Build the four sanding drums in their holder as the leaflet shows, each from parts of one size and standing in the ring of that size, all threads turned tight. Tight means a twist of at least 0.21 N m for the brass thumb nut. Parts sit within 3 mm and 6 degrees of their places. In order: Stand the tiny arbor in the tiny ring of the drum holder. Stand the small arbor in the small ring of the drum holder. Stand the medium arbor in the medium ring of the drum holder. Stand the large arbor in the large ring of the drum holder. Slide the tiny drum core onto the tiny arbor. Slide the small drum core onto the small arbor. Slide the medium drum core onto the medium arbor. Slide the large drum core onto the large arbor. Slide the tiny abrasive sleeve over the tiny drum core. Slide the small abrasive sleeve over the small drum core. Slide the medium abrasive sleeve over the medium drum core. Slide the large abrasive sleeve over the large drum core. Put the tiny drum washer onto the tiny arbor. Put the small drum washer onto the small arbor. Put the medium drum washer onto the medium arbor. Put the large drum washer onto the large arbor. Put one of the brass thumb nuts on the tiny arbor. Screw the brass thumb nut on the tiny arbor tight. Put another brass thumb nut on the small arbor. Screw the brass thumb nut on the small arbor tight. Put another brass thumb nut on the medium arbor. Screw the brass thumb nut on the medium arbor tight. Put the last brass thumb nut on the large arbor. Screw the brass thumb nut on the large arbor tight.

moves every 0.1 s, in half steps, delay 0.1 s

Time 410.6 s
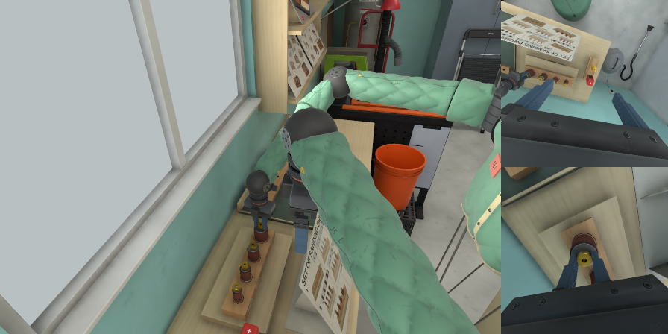C536 R494734464500600499587500452027e580620540 L519625359500600500474500403110e563601246

hold
hold
hold
R503498503500484500500
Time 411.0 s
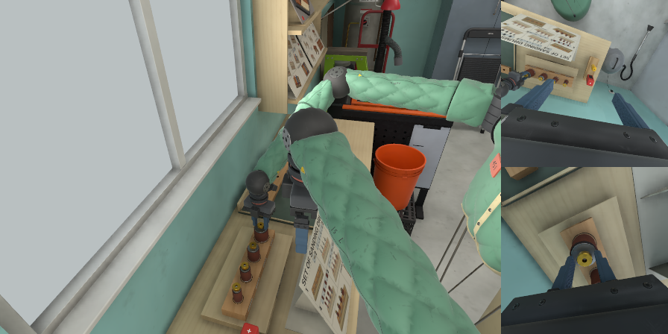C536 R494733464500600499587500452038e580620540 L519625359500600500474500403110e563601246

R503500503500446500500
R503500503500418500500
R503500501500404500500
R503498501500398500500e489512485
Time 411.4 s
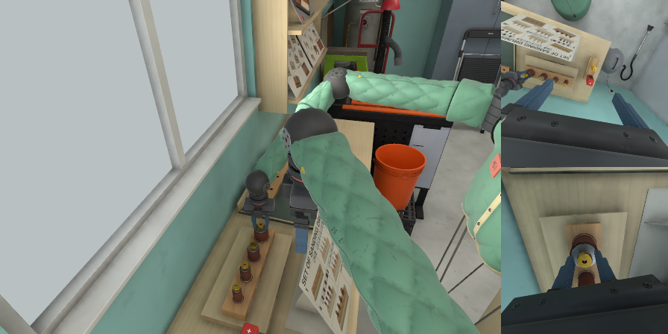C536 R494734464501600499600499495038e580622540 L519625359500600500474500403110e563601246

R503496501500396500500
R503496501501394502500
R503498501498394501500
R503496501500394500500e493514490
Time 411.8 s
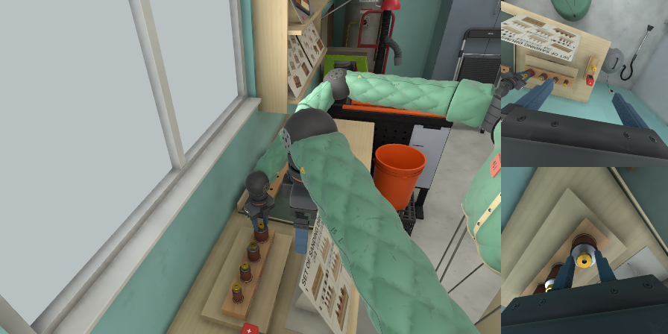C536 R495734464501600500573499568038e580622540 L519625359500600500474500403110e563601246

R503498503500396500500
R503498501500394500500e489512485
R503498501500394500500
R503496501500394500500
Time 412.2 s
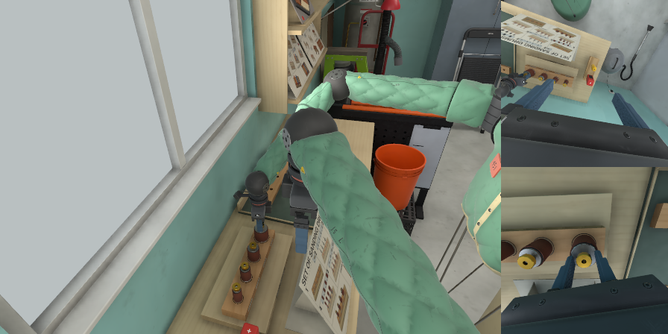C536 R494734464501600501503499600038e580623540 L519625359500600500474500403110e563601246

R503498503498394501500e494514492
R503496501498394501500
R503496501500396500500
R503498501500394500500
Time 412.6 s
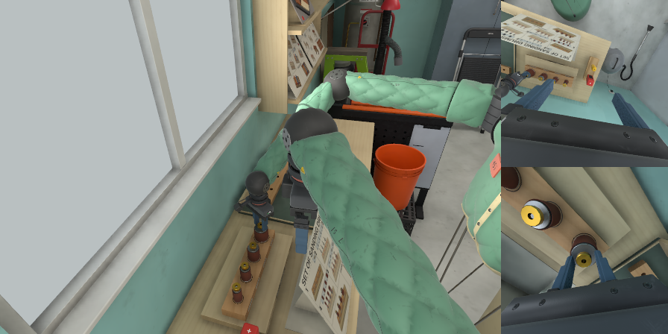C536 R494734464500600500430500571038e580623541 L519625359500600500474500403110e563601246

R503498503500394500500e493508490
R503498501500394500500
R503496501500394500500
R504498500500394500500
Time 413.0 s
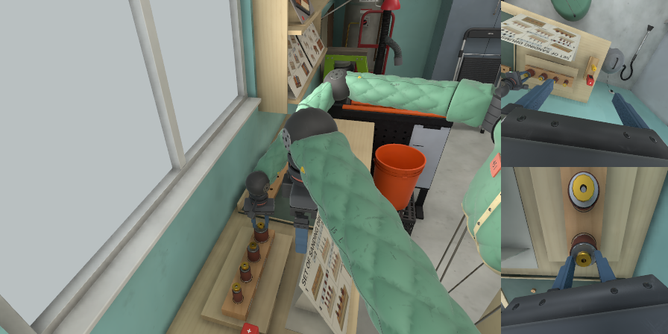C536 R494734464500600501400500498038e580623541 L519625359500600500474500403110e563601245

R503496501500396500500e493508490
R503498501500394500500
R503496501500396500500
R503498501500394500500
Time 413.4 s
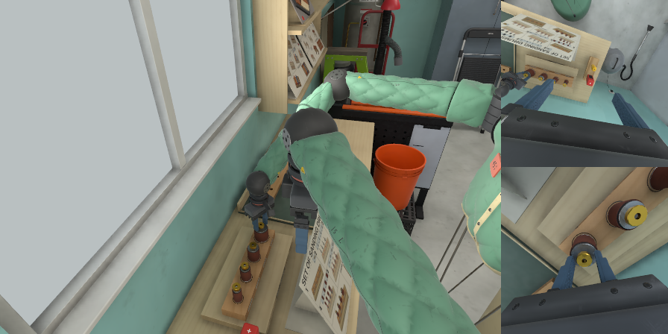C536 R494734464500600500432500427038e580623541 L519625359500600500474500403110e563601246

R503496501500396500500e493508490
R503496503500392500500
R503496501500394500500
R503498501500394500500
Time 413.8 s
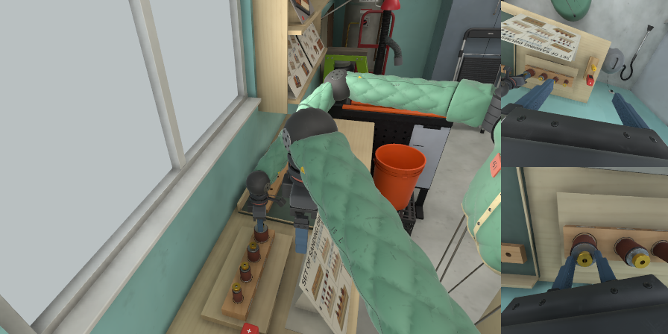C536 R494734464499600500505500400038e581623541 L519625359500600500474500403110e563601246

R503498501500414500463
R503496501500458500500e489506485
R503496501500488500500
hold
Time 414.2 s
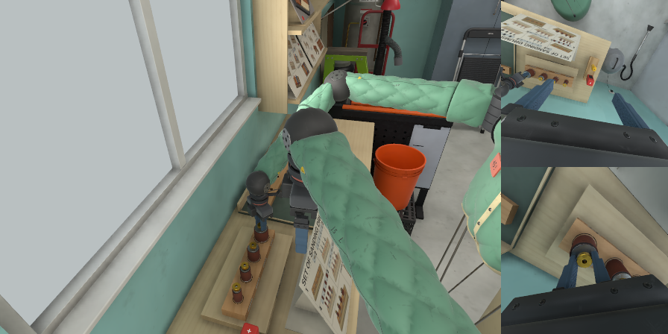C536 R494734464500600500552500415027e581624541 L519625359500600500474500403110e563601245

R503496503500520500500
R503496503500562500500
R503496501500596500500
R503496501500606500500e490510487
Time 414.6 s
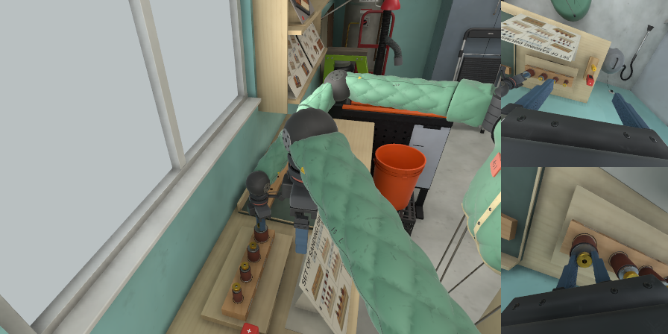C536 R495734464500600500525500403027e581624541 L519625359500600500474500403110e563601245

R501496502500606500500
R502496504500604500500
R502496504501606502500e489504485
R503496503501608502500
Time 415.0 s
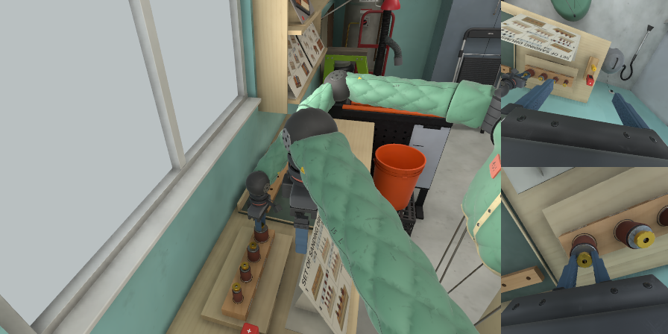C536 R494734464500600500447500415027e580624541 L519625359500600500474500403110e563601246

R503496503501608502500
R503496503500604500500
R502496504500604500500e489506485
R503496503500606500500
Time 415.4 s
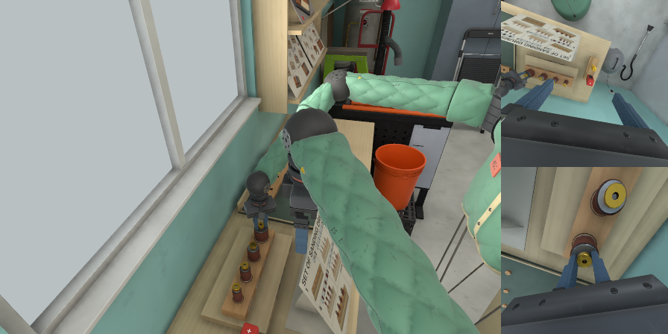C536 R494734464500600500402500480027e580624541 L519625359500600500474500403110e563601245

R503496503500606500500
R503496503500606500500
R503496503500604500500e489506485
R503496503503604501500
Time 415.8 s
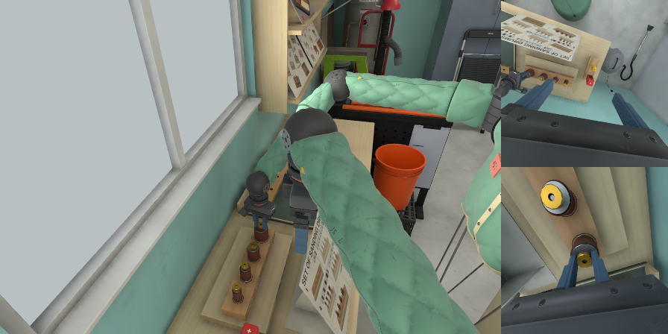C536 R494734464500600500413500549027e580624541 L519625359500600500474500403110e563601246

R503496501502606499500
R503496501500604500500
R503496503501606502500
R503496503501604502500e490504487
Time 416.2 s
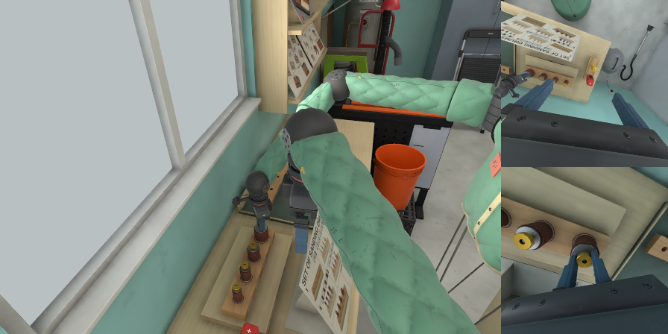C536 R494734464501600500475500597027e580623541 L519625359500600500474500403110e563600245

R503496503500604500500
R503496501502608499500
R503496501502606499500
R503496501500604500500e489508485
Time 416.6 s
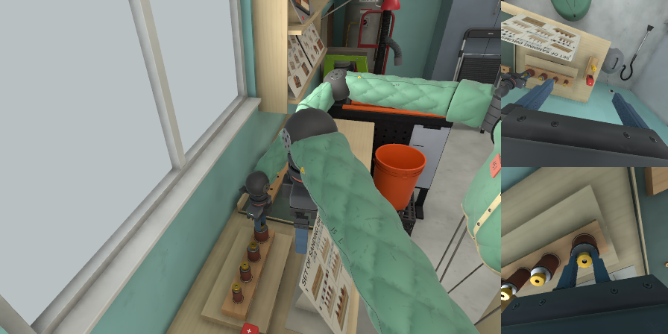C536 R494734464501600500560499580027e580623541 L519625359500600500474500403110e563601246

R503496503500608500500
R503496501500608500500
R503496501500608500500e489506485
R503496501500606500500
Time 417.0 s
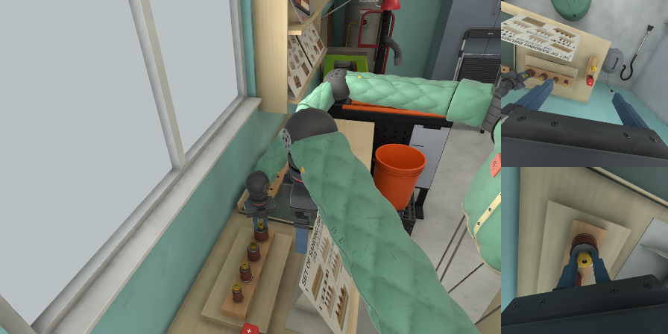C536 R494734464501600499599500512027e580622541 L519625359500600500474500403110e563601246

R503496501500602500500
R503496501500568500500
R503496503500528500500
hold
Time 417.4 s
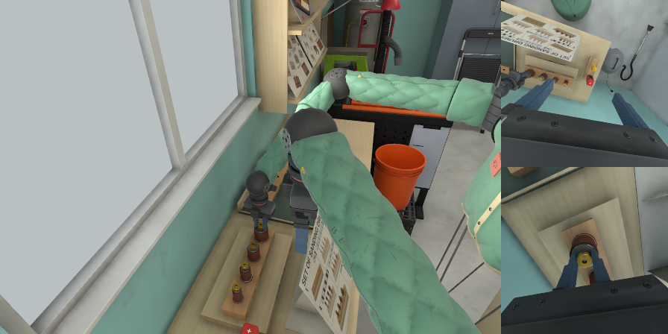C536 R494734464500600499588499453027e580622540 L519625359500600500474500403110e563600245

hold
R503496501500500500511
hold
hold
hold
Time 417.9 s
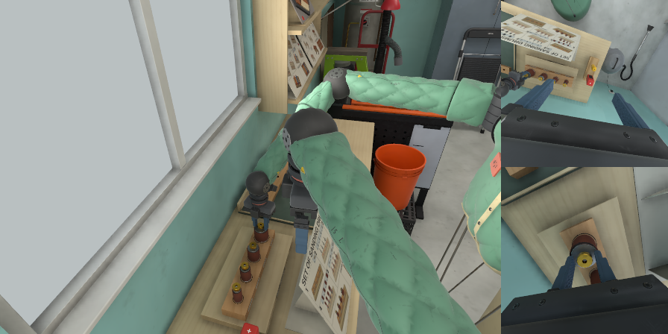C536 R494734464500600499588499453038e580622540 L519625359500600500474500403110e563600245

R503498501500484500500
R503498501500444500500e489508485
R503498501500408500500
R503496501500394500500
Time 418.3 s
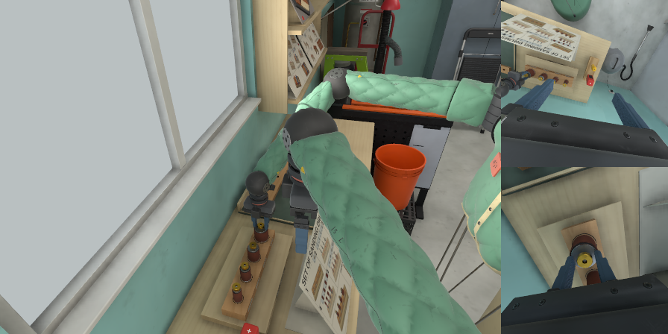C536 R494734464501600499596499471038e579621540 L519625359500600500474500403110e563601245

R503496503500392500500
R503496503500390500500
R503496501498392501500e493512490
R503498501498390501500
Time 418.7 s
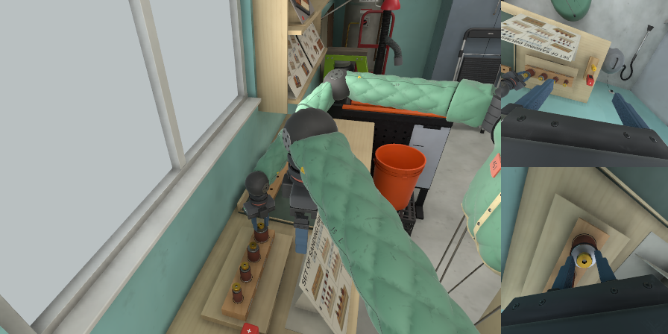C536 R494734464501600500587499549038e580623540 L519625359500600500474500403110e563601246

R503498501501388502500
R503498501501390502500e489510485
R503496501500390500500
R503496501500392500500
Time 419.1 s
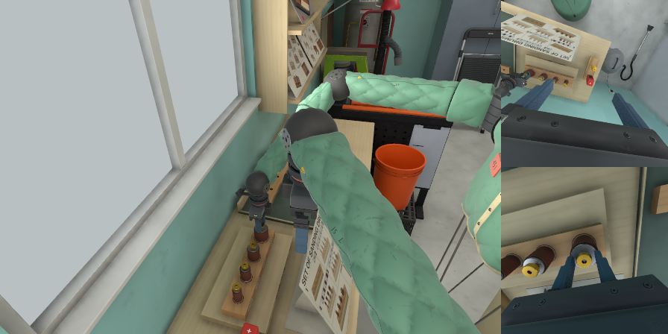C536 R494734464501600500521499598038e580623540 L519625359500600500474500403110e563601245

R503498503500392500500
R503498503500388500500
R503498501500388500500e493510490
R503496501500390500500
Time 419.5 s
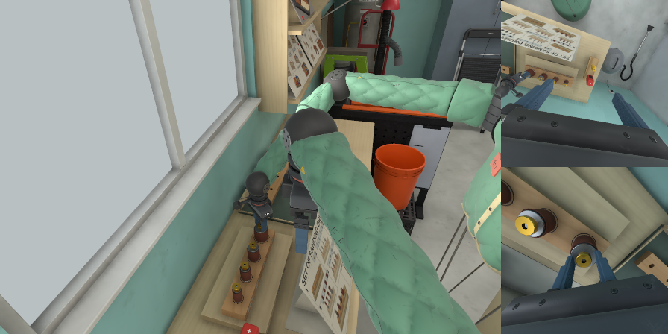C536 R494734464500600501442499581038e580624541 L519625359500600500474500403110e563600245

R503496501500390500500
R503496501500388500500e493510490
R503498501500390500500
R503496501500390500500
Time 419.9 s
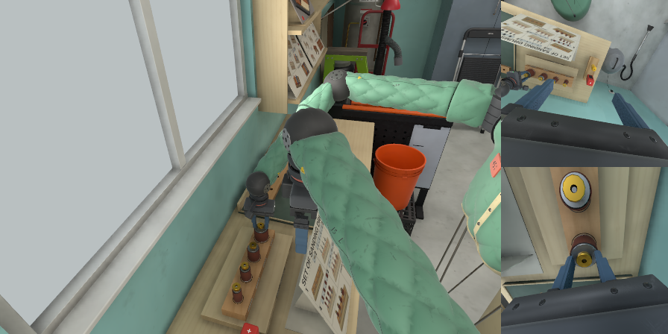C536 R494734464500600501402500521038e580623541 L519625359500600500474500403110e563601245

R505500502500404500463
R503496501500446500500
hold
hold
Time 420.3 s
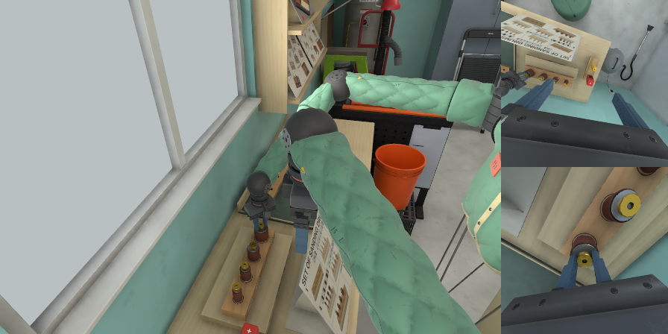C536 R494734464499600501415500448027e580624541 L519625359500600500474500403110e563600245

R503496501500514500500
R503496503500554500500e490508487
R503496503500590500500
R503496501500604500500e489508485
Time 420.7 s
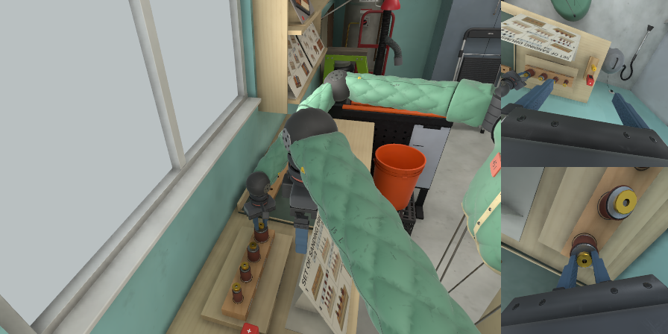C536 R494734464500600501407500463027e580624541 L519625359500600500474500403110e563601245

R503496501500606500500
R503496501500608500500
R503496503501606502500e493510490
R503496503501604502500
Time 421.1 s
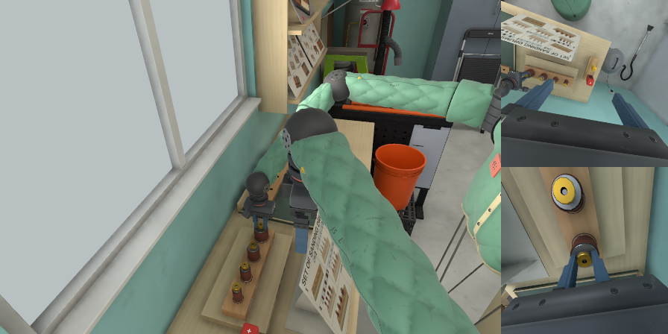C536 R494735464501600501409500542027e580624541 L519625359500600500474500403110e563601246

R503496501500608500500e489508485
R503496501500606500500
R503496501501606502500
R503496503501606502500e490510487
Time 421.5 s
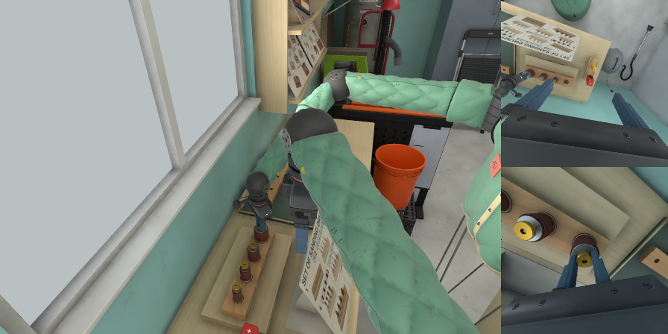C536 R495735464501600500468500595027e580623540 L519625359500600500474500403110e563601246

R502496504500608500500
R502496504500606500500
R503496503500606500500e489504485
R503496503500582500500
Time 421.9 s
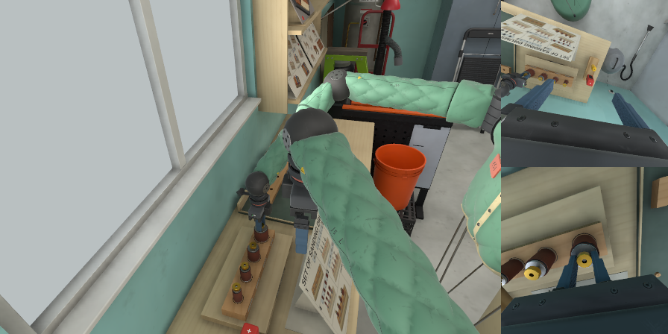C536 R495735464501600500546500589027e580623541 L519625359500600500474500403110e563601246

R501496502502538499500
hold
hold
R503496503500512500500
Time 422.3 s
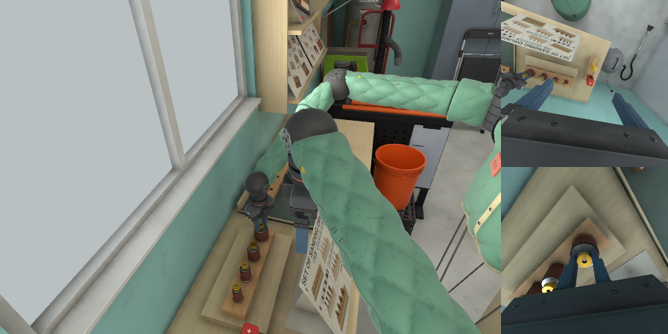C536 R495735464501600500575499566027e580622540 L519625359500600500474500403110e563600245

R503496503500524500500
R503496503500528500500
R503496503500528500500
R503496503500528500500
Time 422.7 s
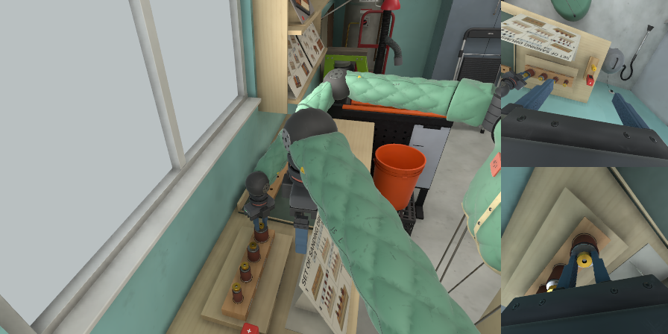C536 R495735464501600499584500555027e580622540 L519625359500600500474500403110e563600245

R503496503500526500500
R503496501500500500500
hold
hold
